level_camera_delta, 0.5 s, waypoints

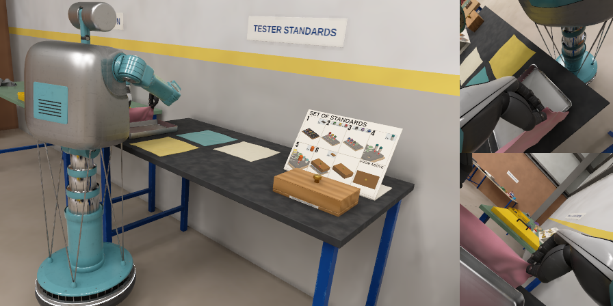R -442 416 2168, -33 90 29, -66 -44 61, 0, tips 16 35 124, 22 48 125, 4 45 124. L -573 422 2006, -31 91 27, -65 -42 63, 0, tips 17 -35 123, 21 -50 124, 4 -45 125. Base. Camera 548, 2 30 95, 100 -8 0

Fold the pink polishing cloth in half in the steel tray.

R514511488t502524490i497483491m502493496 L512511488500500500501t501479492i499512494m501506496
